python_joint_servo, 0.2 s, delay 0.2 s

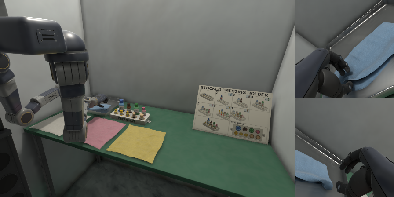R joints -50 19 18 70 -72 -36 71, 598 35 71, 62 -1 -78, 78 0 62, 26, tips 15 26 124, 24 67 125, 6 67 125, -10 40 66, -21 39 59. L joints 17 16 -14 83 7 -50 -4, 592 232 34, 22 -1 -98, -98 0 -22, 20, tips 15 -29 124, 24 -64 125, 6 -65 125, -10 -40 66, -21 -39 59. Torso joints 599. Base. Camera -319 -621 541, 89 29 -36, 32 -95 3
right.servo_j([-0.879, 0.337, 0.312, 1.227, -1.265, -0.630, 1.244])
right.gripper.move(0.026)
right.move_thumb(0.015, 0.026, 0.124)
right.move_index(0.024, 0.067, 0.125)
right.move_middle(0.006, 0.067, 0.125)
right.move_ring(-0.010, 0.040, 0.066)
right.move_little(-0.021, 0.039, 0.059)
left.servo_j([0.295, 0.284, -0.239, 1.452, 0.130, -0.865, -0.074])
left.gripper.move(0.020)
left.move_thumb(0.015, -0.029, 0.124)
left.move_index(0.024, -0.064, 0.125)
left.move_middle(0.006, -0.065, 0.125)
left.move_ring(-0.010, -0.040, 0.066)
left.move_little(-0.021, -0.039, 0.059)
torso.move(0.599)
base.move(0.000, 0.000, 0.000)

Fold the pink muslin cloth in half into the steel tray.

right.gripper.move(0.027)
right.move_index(0.024, 0.068, 0.125)
right.move_middle(0.006, 0.068, 0.125)
right.move_ring(-0.010, 0.041, 0.066)
left.servo_j([0.315, 0.312, -0.224, 1.571, 0.151, -1.014, -0.091])
left.move_little(-0.021, -0.039, 0.060)
